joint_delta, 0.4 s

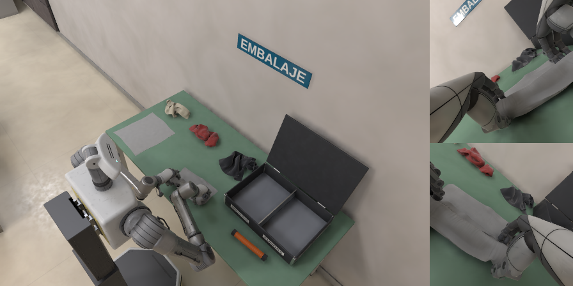R joints 23 23 -59 116 2 -91 65, 502 -45 29, -7 -1 -100, 99 8 -7, 57, tips 13 14 134, 25 88 135, 6 88 135, -12 88 131. L joints 22 43 -82 119 -37 -84 99, 480 145 34, 43 4 -90, -90 -7 -43, 31, tips 14 -25 134, 25 -72 136, 6 -72 136, -11 -65 132. Torso joints 792. Base. Camera -128 -791 1603, 47 47 -75, 73 -69 2

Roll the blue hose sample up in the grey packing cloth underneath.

R523484535482597451476501t500500500i500500500m500500500r500500500 L476490484448371505551485t503476493i498514496m500508497r500499500 B500500500
